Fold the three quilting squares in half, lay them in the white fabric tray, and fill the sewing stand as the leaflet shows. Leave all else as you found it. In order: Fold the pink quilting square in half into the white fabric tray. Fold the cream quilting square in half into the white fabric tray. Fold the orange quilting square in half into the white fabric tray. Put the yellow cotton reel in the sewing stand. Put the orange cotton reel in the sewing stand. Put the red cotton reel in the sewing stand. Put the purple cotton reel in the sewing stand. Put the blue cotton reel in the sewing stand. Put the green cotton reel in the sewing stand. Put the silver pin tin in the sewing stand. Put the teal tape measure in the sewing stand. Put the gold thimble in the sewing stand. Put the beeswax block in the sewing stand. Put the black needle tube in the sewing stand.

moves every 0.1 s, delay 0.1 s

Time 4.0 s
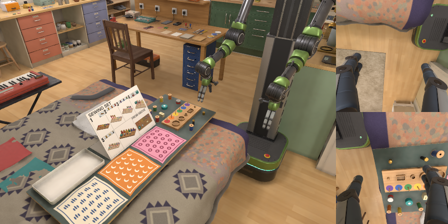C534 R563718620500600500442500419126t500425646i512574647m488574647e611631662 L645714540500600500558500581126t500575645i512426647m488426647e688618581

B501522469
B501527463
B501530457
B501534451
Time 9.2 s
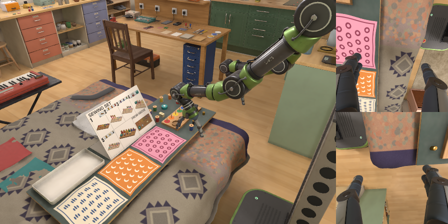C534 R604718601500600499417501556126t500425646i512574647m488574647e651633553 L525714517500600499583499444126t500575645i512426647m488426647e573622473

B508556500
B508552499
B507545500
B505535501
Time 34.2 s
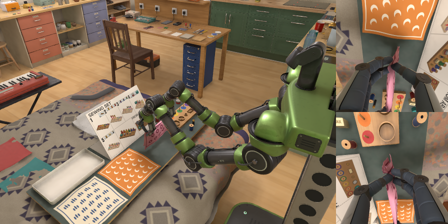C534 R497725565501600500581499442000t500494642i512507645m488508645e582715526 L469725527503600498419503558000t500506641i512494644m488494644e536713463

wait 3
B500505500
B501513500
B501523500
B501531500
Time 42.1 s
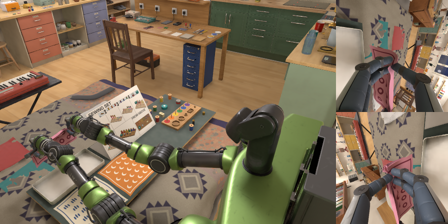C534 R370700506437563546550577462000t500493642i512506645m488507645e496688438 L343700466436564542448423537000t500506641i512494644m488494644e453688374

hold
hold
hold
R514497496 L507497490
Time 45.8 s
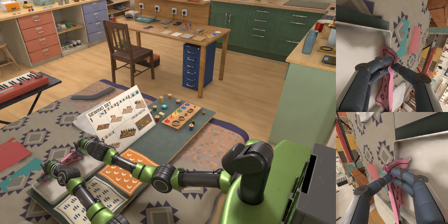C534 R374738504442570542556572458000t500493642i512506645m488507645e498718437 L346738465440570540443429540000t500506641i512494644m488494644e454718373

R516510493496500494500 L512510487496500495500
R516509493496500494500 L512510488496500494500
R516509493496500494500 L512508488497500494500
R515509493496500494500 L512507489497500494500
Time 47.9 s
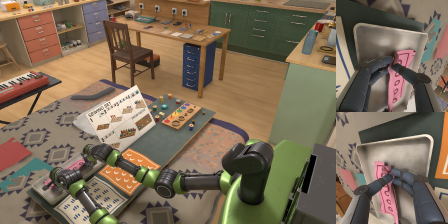C534 R385751496460587528571549450000t500494642i512506645m488507645e501726436 L357751456459587528430450551000t500506641i512494644m488494644e457726370

R496489504503500505500 L495486501503499504500
R495486505504501506500 L493482503504499505500
R493483506505501507500 L492478504504500506500
R492482507505501508500 L491476504505500507500
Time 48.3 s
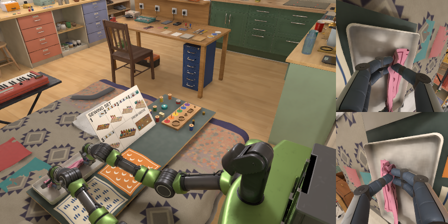C534 R383748498456584531569554451000t500493642i512506645m488507645e501725436 L355747458455584530431446549000t500506641i512494644m488494644e456725371

R492481507506500508500 L490475504505500508500
R492481508505500508500 L489475504505500508500
R493481508506500508500 L489475505505500508500
R494480508506501508500 L490476504506499508500
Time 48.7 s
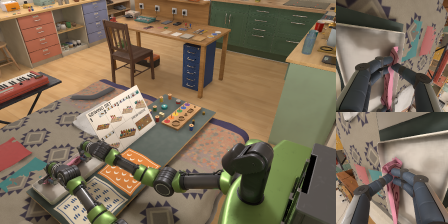C534 R379743500449578536564562455000t500493642i512506645m488507645e500723436 L351739460449579534436439547000t500506641i512494644m488494644e455722371

R495480508506501509500 L490478503506499508500
R496480507506501509500 L490478503506499509500
R497480507506501509500 L490477502506499509500
R499481506506502508500 L492478501505499509500
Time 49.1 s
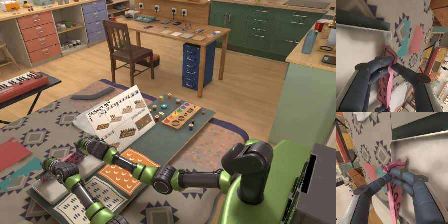C534 R375737503443571541557570458000t500493642i512506645m488507645e499720437 L347733463442572538441431542000t500506641i512494644m488494644e454719372

R500482504505501507500 L495481499505499508500m500513494
R503486502504501506500 L497483497504499506500
R505488501503501505500 L500487496503499505500
R508491499 L503490494502499503500
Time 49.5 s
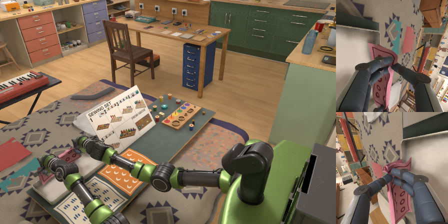C534 R371732506438564546551577462000t500493642i512506645m488507645e497716437 L343728466437565541447424538000t500506641i512494644m488494644e453715374

L505493492
hold
hold
hold
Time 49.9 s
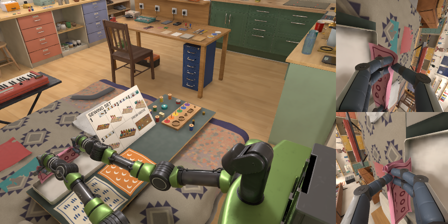C534 R370732506437563547550578462000t500493642i512506645m488507645e497715437 L342727466435564542448423537000t500506641i512494644m488494644e453713374

hold
hold
hold
hold
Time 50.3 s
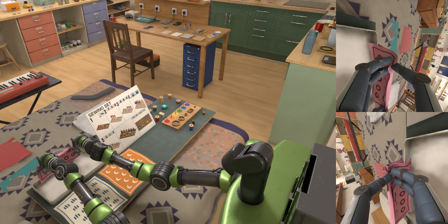C534 R370732506437563547550578462000t500493642i512506645m488507645e496714437 L342727467435564542448423537000t500506641i512494644m488494644e452713374

hold
hold
hold
hold
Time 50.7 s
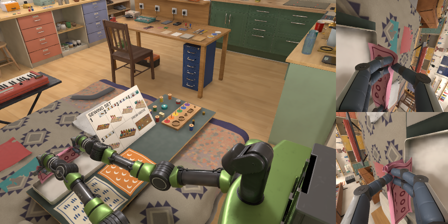C534 R370732506437563547550578462000t500493642i512506645m488507645e496714437 L342727467435564542448423537000t500506641i512494644m488494644e452713374

hold
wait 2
R514498496 L508499490
R514501496 L508502489
R515505495 L510506488
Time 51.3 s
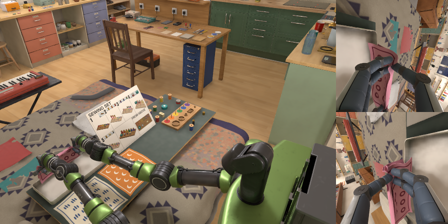C534 R370732506437562547550578462000t500493642i512506645m488507645e496714437 L342727467435564542448423537000t500506641i512494644m488494644e452713374

R516508495500500499500 L511509487500500499500
R518509494499500498500 L513510486499501498500
R520509493498500497500 L514510485498501496500
R522507491496499495500 L515509484496501494500
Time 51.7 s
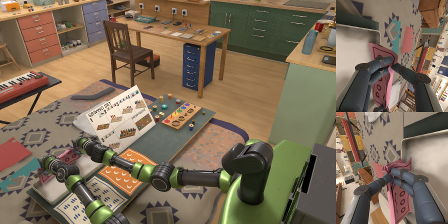C534 R370735506438563546551578462000t500493642i512506645m488507645e497716437 L344730466436564542447423537000t500506641i512494644m488494644e453716373

R522505490495499493500 L516507484495501492500
R522505490494499492500 L517507485494500491500
R521505490494499492500 L517508486494500491500
R520507490494499492500 L517511487494500492500
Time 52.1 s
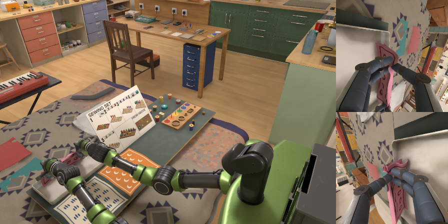C534 R374738503442569542556572459000t500493642i512506645m488507645e499721436 L348734463442571539442430542000t500506641i512494644m488494644e455721372

R519508490495500492500 L516513488494500492500
R517509491495500492500 L514514488495500492500
R516511491495500492500 L513515489495500493500
R515512492495500492500 L512517490495500493500
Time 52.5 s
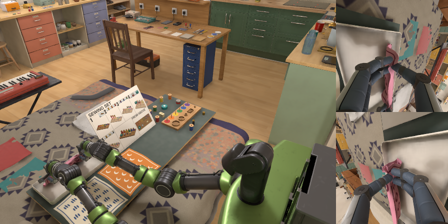C534 R379741500448577537562564455000t500493642i512506645m488507645e501725436 L353738459448578535436438546000t500506641i512494644m488494644e456724371

R515512492495500493500 L512518491495500493500
R514513493495500493500 L511518492496500493500
R513514493495500493500 L510519492496500494500
R511513494496501493500 L508518492496500495500
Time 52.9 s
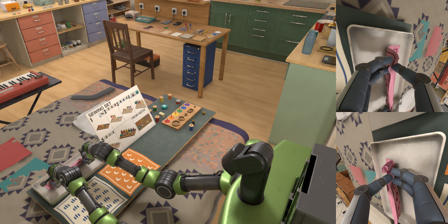C534 R383746497454583532568556452000t500493642i512506645m488507645e502726435 L356744457455584530432446549000t500506641i512494644m488494644e456726370

R510512495497501494500 L507517493497500496500
R508510496497500496500 L506513495497500496500
R507508497498500497500 L505510496
L504506497
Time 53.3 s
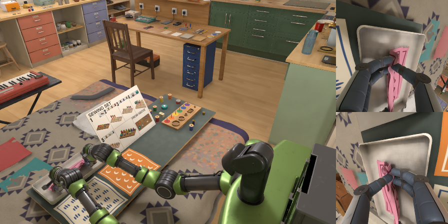C534 R386750496460587529571549450000t500494642i512506645m488507645e501726435 L358750455460587527429451551000t500506641i512494644m488494644e457727370

hold
hold
L502500497
hold
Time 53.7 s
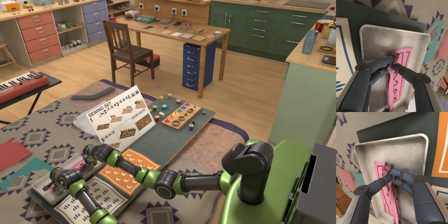C534 R386751495462588528572548449000t500494642i512506645m488507645e502727435 L359751455461588526429453552000t500506641i512494644m488494644e457727370

hold
Rt500515492i500488494m500487494 Lt500487494i500511495m500511495
Rt500504497i500498498m500497498 Lt500498499i500501499m500501499
Rt500488502i500512501m500511501 Lt500513503i500487502m500487502
Rt500480503i500519502m500518502 Lt500521504i500481502m500480502
Rt500479503i500520502m500519502 Lt500521504i500481502m500481502
Rt500488502i500512501m500511501 Lt500512502i500489501m500489501
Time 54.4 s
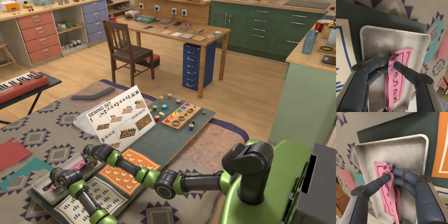C534 R386751495462588528572548449013t500485644i512515645m488515646e502727435 L359751455461588526429453552014t500516644i512484646m488485646e457727370

Ri500504500 Lm500494501
Ri500501500 Lt500501500i500497501m500496501
hold
Lt500499500i500497500m500496500
R503499499499500499500 L503500498500500499500
R503497499499500498500i500501501 L503498498499500498500
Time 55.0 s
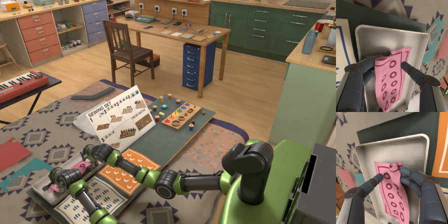C534 R386751495462588528572547449036t500473646i512526646m488526647e502726435 L358751455461588526429453552036t500528646i512474647m488475647e457726370

R503495499498500497500 L503495498498500497500
R503492499498500497500 L502492498498500497500
R503490499497500496500i500499500 L502489498498500497500i500501500m500499500
R504489499497500496500 L502489497498500497500m500501500
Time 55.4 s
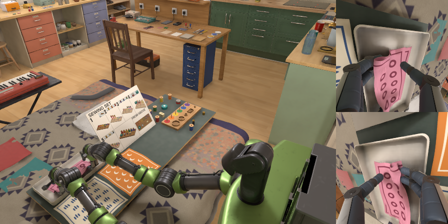C534 R386750495464590526573544448037t500473646i512527647m488526647e500724436 L359751455464590524427456553038t500527646i512472647m488472647e456724371

R503488499498500497500 L502488497498500497500i500502500m500502500
R503487499498501497500 L502486498498500497500
R503487499498501498500 L502487498498500497500
R503487499
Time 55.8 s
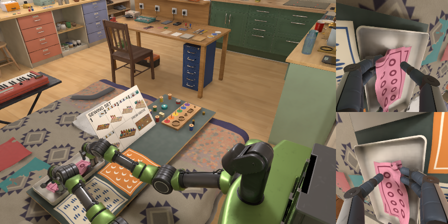C534 R387749495469592523575539447036t500473646i512526647m488526647e498719437 L359749455468592522425461554036t500527646i512474647m488473646e454720372

hold
hold
R502491499
hold
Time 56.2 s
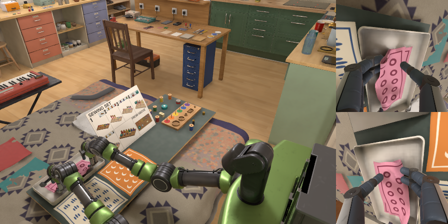C534 R387748495471593521576536446036t500473646i512526647m488526647e498717438 L359748455470594519424465555036t500527646i512474646m488474646e453717373

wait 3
L502490499
R502490500
L501490499
hold
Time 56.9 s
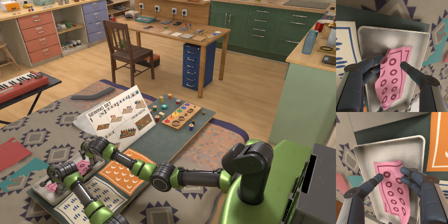C534 R386748495471593521576536446036t500473646i512526647m488526647e497717438 L359748455470594519424465555036t500527646i512474646m488474646e453717373

hold
L502490498
hold
R503490499
R505491498 L504490497502499501500
R507491496500500501500 L506491495
